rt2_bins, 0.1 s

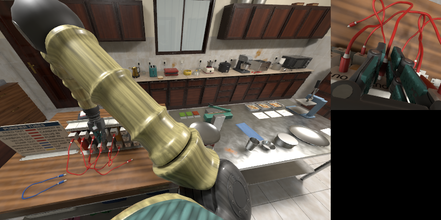R 740 -206 240, -15 14 -98, 70 71 0, 13. Base. Head -54 36. Camera 102 -71 845, 48 -65 -59, -81 -59 0

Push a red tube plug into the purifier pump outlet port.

0 131 125 127 128 128 128 254 128 128 128 128 128
